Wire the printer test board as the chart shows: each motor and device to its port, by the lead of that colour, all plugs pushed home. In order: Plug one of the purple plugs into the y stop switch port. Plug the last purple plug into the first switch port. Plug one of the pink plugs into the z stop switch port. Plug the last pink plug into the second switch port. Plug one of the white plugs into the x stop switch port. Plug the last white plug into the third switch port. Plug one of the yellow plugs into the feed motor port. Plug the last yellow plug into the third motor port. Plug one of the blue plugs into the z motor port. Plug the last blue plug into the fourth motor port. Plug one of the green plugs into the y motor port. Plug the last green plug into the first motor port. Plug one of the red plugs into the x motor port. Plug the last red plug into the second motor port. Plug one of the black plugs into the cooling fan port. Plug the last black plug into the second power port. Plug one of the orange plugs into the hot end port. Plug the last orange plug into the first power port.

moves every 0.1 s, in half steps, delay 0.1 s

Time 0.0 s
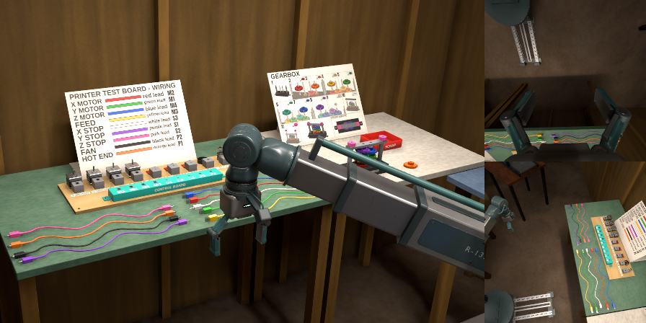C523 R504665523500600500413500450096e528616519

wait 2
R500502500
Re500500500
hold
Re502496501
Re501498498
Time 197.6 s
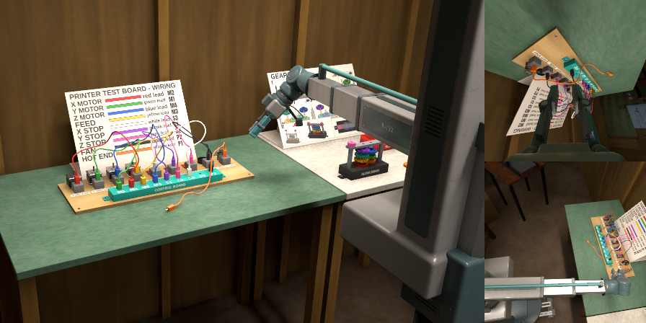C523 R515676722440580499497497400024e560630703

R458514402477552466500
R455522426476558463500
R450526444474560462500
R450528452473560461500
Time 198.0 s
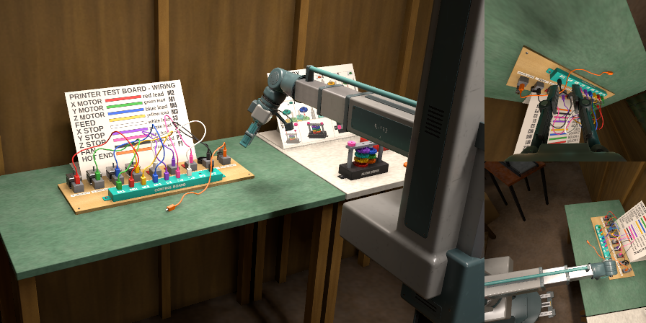C523 R508678705458591504465488407024e547626683

R448528455473560461500
R448528455472562463500
R446528454469562463500
R445528453467562467500
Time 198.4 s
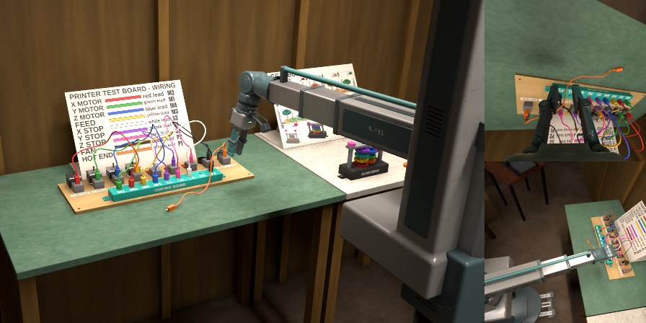C523 R498683697481598499431486429024e528626679

R442528453464562470500
R439530454461562475500
R436530452459562479500
R434530451459562483500
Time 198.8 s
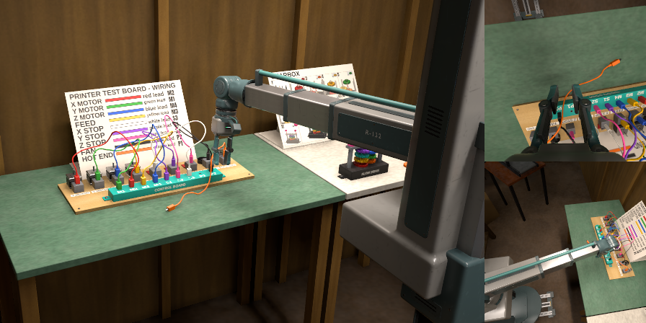C523 R488688689495598482408488463024e510630681

R431530451455562488500
R429530452454562494500
R428530454453562499500
R428530454455562504500
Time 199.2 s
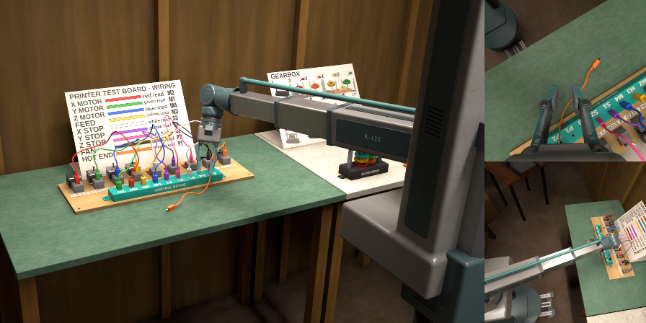C523 R476694680490591459400491503024e500639686

R426528455455562507500
R428528456454560509500
R429528459457558508500
R439524466462552507500
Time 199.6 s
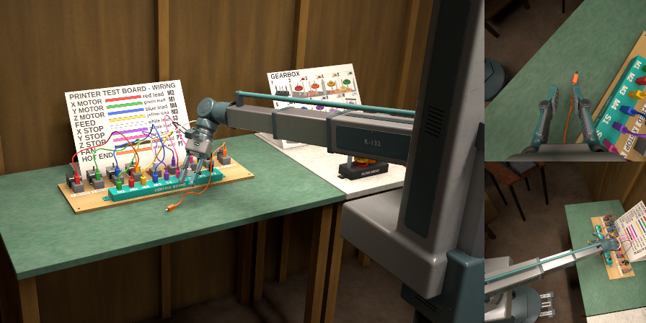C523 R463699672469576443409494541024e498650687

R452518474470542507500
R469512485480528506500
R484506492
hold
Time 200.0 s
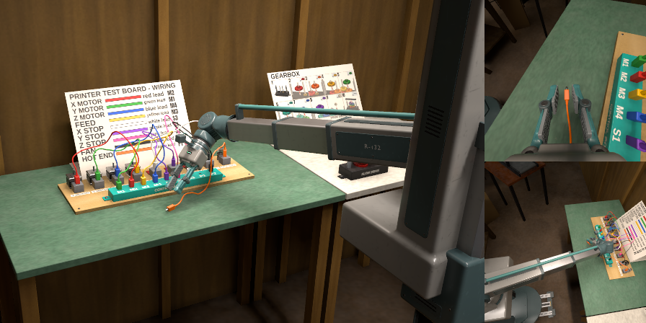C523 R455702668454565440421501561024e498660685

R498500499500502500500
hold
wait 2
R502516501502498501500
R502532501
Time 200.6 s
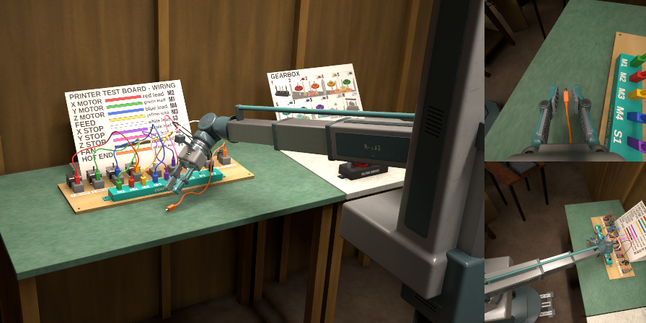C523 R454702667453564440422501563024e499660684

R502550501503496499500
R499556502503496499500
R499550502
R500540500
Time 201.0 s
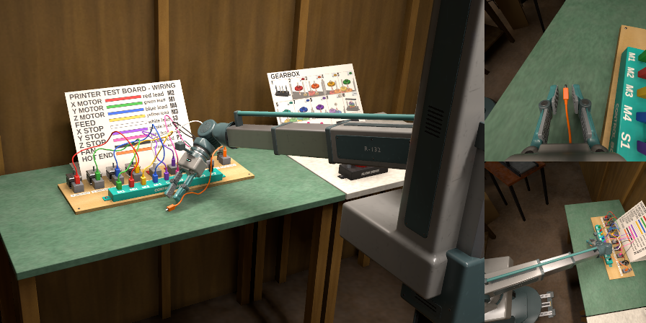C523 R454710668454565440421500561024e498666685

R500522500
R500510500
hold
R500500500501500498476
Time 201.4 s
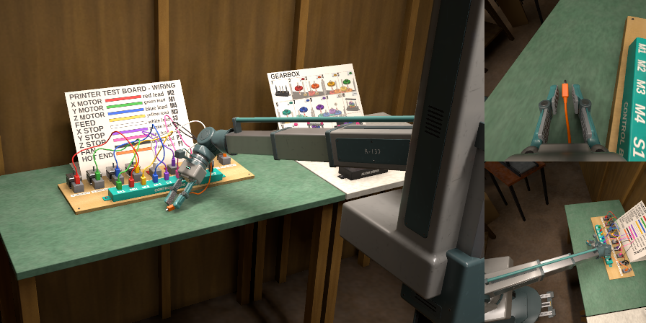C523 R454715668454565440420500561024e498671685

hold
R500500500
hold
hold
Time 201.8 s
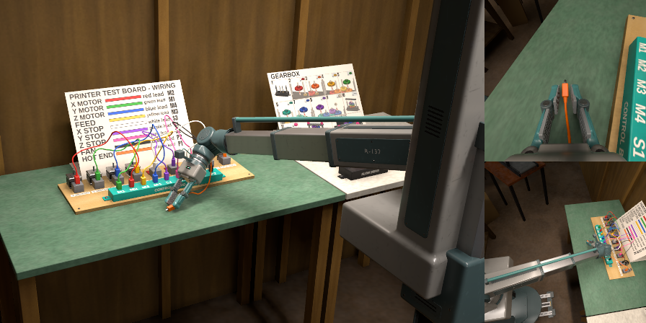C523 R454715668454566440420500561015e498671685

hold
hold
hold
R503478499502498501500
R509458501504494500500
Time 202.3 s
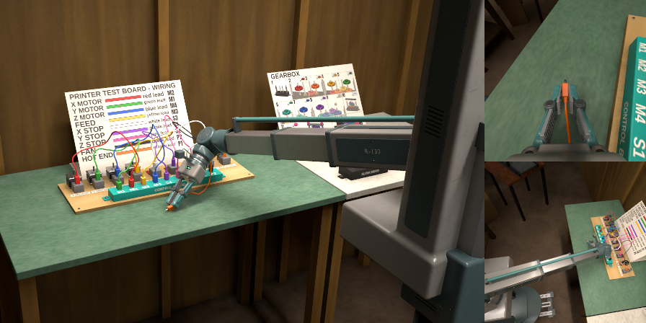C523 R454715668454566440420500561011e498671685

R536446504514478500500
R562450507525460497500
R583460508534446495500
R591462511538440493500
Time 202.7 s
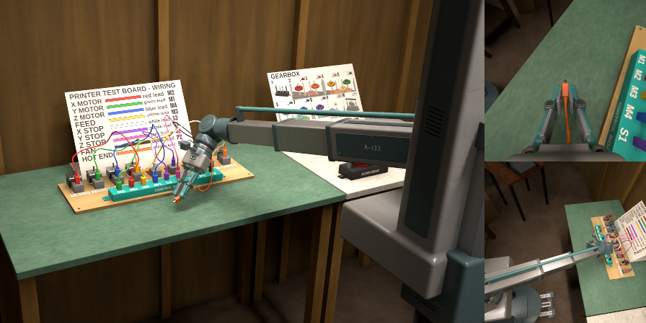C523 R461706668464572441412495547011e499662685

R592466512539438492500
R594464513540436493500
R594466513540436493500
R591466513540438493500
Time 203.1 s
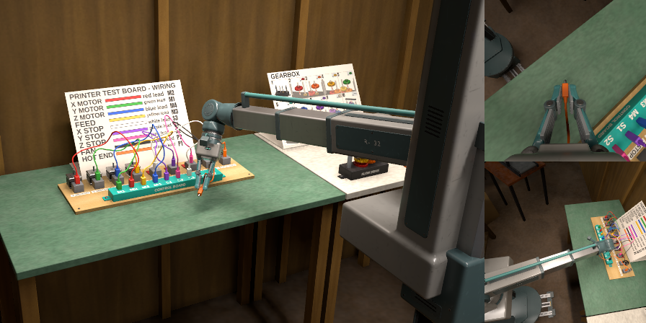C523 R478700670487586451401491510011e502649682

R578470519545442496500
R561474527550446499500
R536482537558456506500
R514488545562464514500
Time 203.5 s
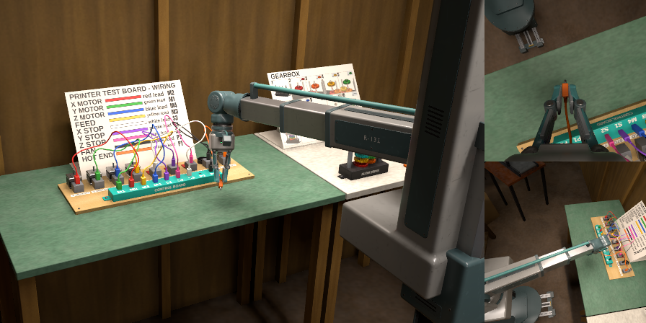C523 R491695674502597475404495474011e507638673

R493496552565472520500
R478500557567478526500
R467502559569482530500
R461506565568486531500
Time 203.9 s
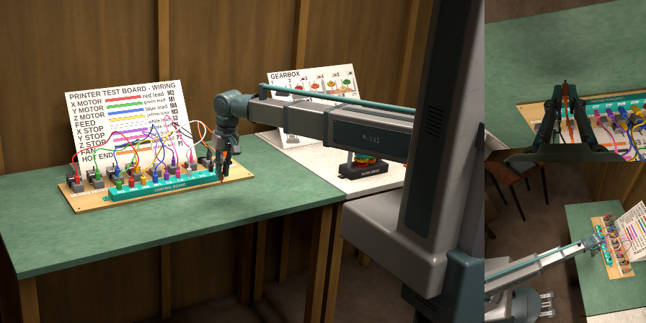C523 R490694683491599513410498457011e513635661

R451512576568488531500
R444520588564490529500
R442526591551492523500
R444528588536496518500
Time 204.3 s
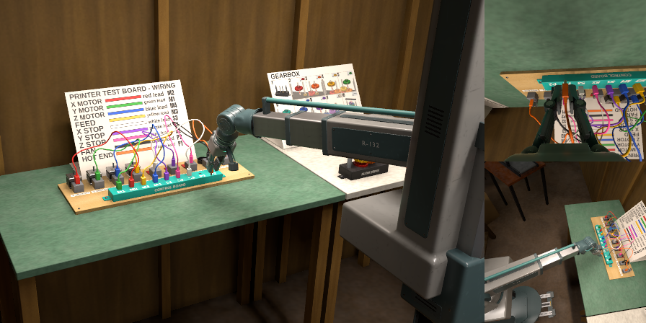C523 R481696697473583548413501450011e516643653

R454524572520498510500
R466518554
R481508530
R491502513
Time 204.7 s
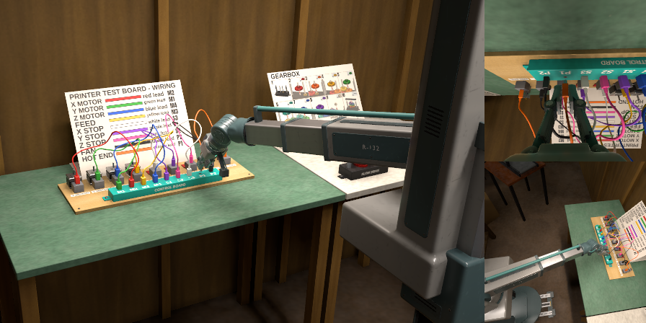C523 R474700709468575557414502449011e511652660

hold
hold
hold
R500508500
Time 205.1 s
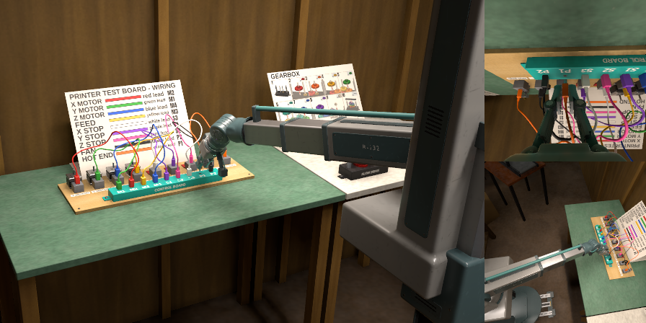C523 R473700710468575557414502449011e510652661

R500516500500502500500
R500520500
R500518500
R500512500
